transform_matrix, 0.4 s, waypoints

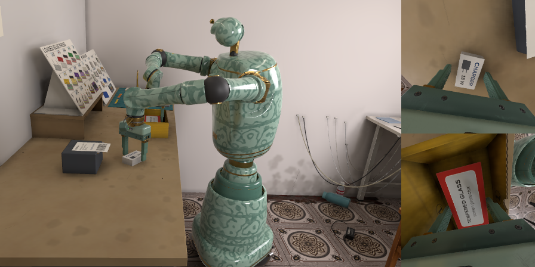R 460 -53 51, -1 0 -100, -99 13 1, 79. L 572 293 27, 0 0 -100, 71 -71 0, 76. Base. Camera 681 1431 528, -28 -90 -33, -96 27 9
right matrix: -0.132 -0.991 -0.014 0.460 -0.991 0.132 0.001 -0.053 0.000 0.014 -1.000 0.051; gripper: 0.079
left matrix: 0.707 0.707 -0.003 0.572 0.707 -0.707 0.002 0.293 -0.001 -0.003 -1.000 0.027; gripper: 0.076
base: 0.000 0.000 0.000

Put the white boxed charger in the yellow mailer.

right matrix: -0.132 -0.991 -0.012 0.460 -0.991 0.132 0.003 -0.053 -0.002 0.012 -1.000 0.026; gripper: 0.075
left matrix: 0.712 0.702 -0.003 0.571 0.702 -0.712 0.002 0.292 -0.001 -0.003 -1.000 0.019; gripper: 0.070
